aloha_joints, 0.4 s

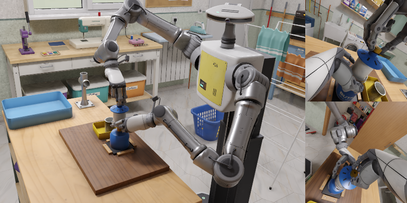R joints 115 52 -123 99 -16 34 107, 570 -27 266, 0 0 -100, 0 100 0, 24, tips 15 30 133, 27 70 135, 7 71 134, -11 47 60. L joints 34 39 -38 125 -161 57 -70, 564 -18 162, 25 -85 -47, -96 -28 0, 48, tips 12 -7 134, 16 -96 135, 7 -48 68, -11 -46 60. Torso joints 789. Base. Camera 919 1141 818, -36 -84 -41, -92 38 4
[0.588, 0.682, -0.671, 2.187, -2.803, 1.003, -1.216, 0.47, 0.012, -0.007, 0.134, 0.016, -0.096, 0.135, 0.007, -0.048, 0.068, -0.011, -0.046, 0.060, 2.013, 0.914, -2.152, 1.733, -0.275, 0.600, 1.864, 0.23, 0.015, 0.030, 0.133, 0.027, 0.070, 0.135, 0.007, 0.071, 0.134, -0.011, 0.047, 0.060, 0.789, 0.000, 0.000, 0.000]

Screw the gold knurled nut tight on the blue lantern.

[0.569, 0.796, -0.615, 2.257, -2.715, 0.988, -1.208, 0.65, 0.009, 0.006, 0.134, 0.016, -0.108, 0.135, 0.007, -0.047, 0.079, -0.011, -0.044, 0.070, 2.046, 0.923, -2.151, 1.727, -0.268, 0.633, 1.878, 0.56, 0.012, 0.013, 0.134, 0.026, 0.090, 0.136, 0.007, 0.091, 0.135, -0.011, 0.044, 0.070, 0.789, 0.000, 0.000, 0.000]
